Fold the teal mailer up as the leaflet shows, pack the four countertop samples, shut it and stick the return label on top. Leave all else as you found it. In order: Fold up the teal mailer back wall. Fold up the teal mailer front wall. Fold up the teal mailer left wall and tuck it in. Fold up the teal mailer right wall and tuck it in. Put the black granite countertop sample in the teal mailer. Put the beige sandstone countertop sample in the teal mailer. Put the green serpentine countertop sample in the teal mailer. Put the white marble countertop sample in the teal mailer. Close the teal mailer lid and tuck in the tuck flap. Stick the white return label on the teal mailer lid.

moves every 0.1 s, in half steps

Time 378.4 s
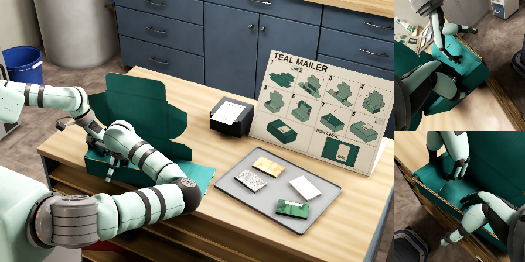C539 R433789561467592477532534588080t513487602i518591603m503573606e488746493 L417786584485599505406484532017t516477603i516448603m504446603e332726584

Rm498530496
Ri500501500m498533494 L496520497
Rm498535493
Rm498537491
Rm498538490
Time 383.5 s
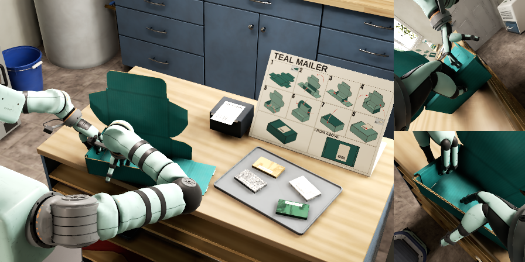C539 R433788561468592478533532589080t513487602i518591603m505599600e488746493 L415784584513599495407513535004t513469603i516453604m504452603e319734582

Rm497515496 L502502495510504522500
Rm497511497 L502504495510504522500
Rm497507499 L503508496507504521500t504475488i500518492m500503499
Rm497502502 L503514496506504519500
Rm497496504 L500520496505502518500
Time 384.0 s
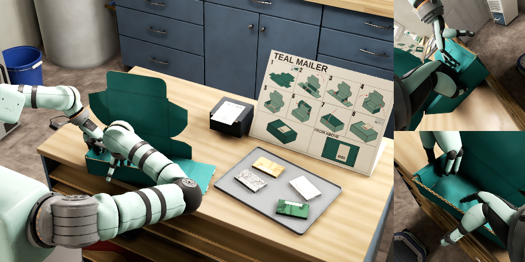C539 R434788561469593480534531589080t513487602i518591603m504610598e488746493 L416785585495600503408494538003t515470604i519454604m503453603e327728584

Rm497492506 L497520495502500512500i498515493
Rm497488506 L497518495
Rm497484507
Rm497481507
Rm497478508
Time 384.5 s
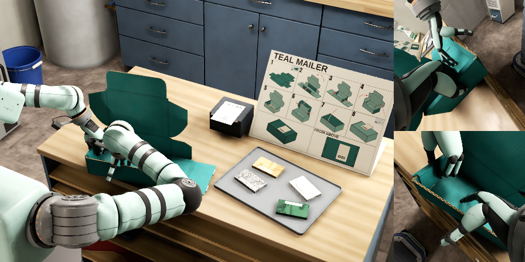C539 R434788562469593480534530589080t513487602i518591603m504608599e488746493 L416785584490599504408489537003t514470604i518454604m503454603e329727584

Rm497476508 L495520496503502505500
Rm497473508 L495524496502502508500
Rm497470508 L495526496503502510500
Rm498467507 L495530496504500511500
Rm498465507 L495532496502500512500
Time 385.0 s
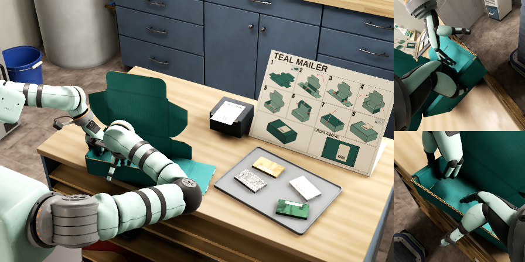C539 R434788562469593480533530589080t513487602i518591603m504603601e488746493 L416786584485599507409484537004t514470604i518454604m503454603e331726584

Rm498466505 L494530497502502512500
Rm498473503 L494532497504502511500
L494534497503502510500
Rm499496501 L492528498502502508500
Rm499504501
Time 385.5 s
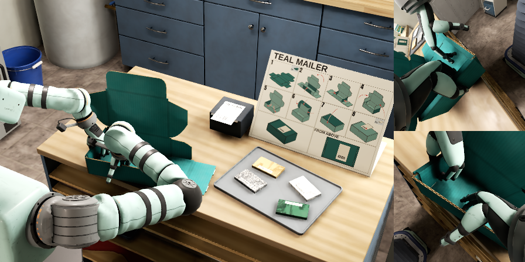C539 R433789561467592478533533589080t513488602i518593602m502569606e488747493 L416788584478597510410476538004t514471604i518455604m503454602e335725584

Ri499497501m500517500
Rm500521499
Ri499496501m501524498 L491524500499500503500
Ri499495502m501526498
Ri499495502m501528497
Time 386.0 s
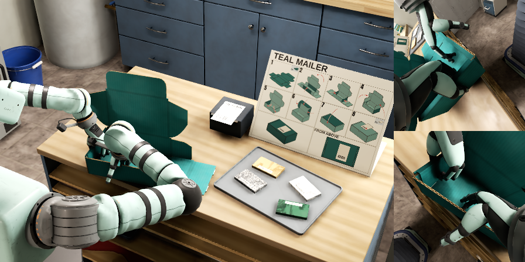C539 R433789561467592477533534588080t513487602i518592603m503574605e488747493 L416788584478597510410476537004t514471604i518454604m503454602e335725584

Ri499495502m501530495 L491522500496502497500t501482493i499510496
Rm501533494 L489514501490502482500t500496499i500502499m500501500
Rm501534493 L488508502487500473500t500501500i500499500m500499500
Ri500499500m500535492 L489508501492500481500t501501500i500499500m500498500
Ri501502499m500534491 L494492501t501502500i500499500m500498500
